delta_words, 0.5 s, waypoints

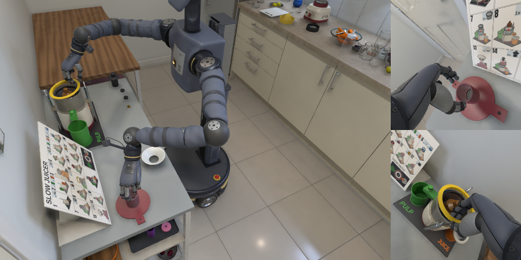R -555 709 1058, 6 100 3, -75 7 -66, 7, tips 15 36 124, 23 58 125, 6 59 125, -10 43 56, -22 42 51. L -227 872 553, 0 100 0, 6 0 100, 54, tips 15 -12 125, 24 -82 125, 6 -82 126, -10 -40 66, -21 -39 59. Base. Camera 1718, 3 69 72, 100 -4 0

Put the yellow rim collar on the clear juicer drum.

R right 1 down 20 away 1 tipnear 5 tipleft 6 close 7t503526489i497485494m500486493r500499500l501500501 L right 0 close 1t500500500i500500500m500500500r500500500l500500500 B500500500
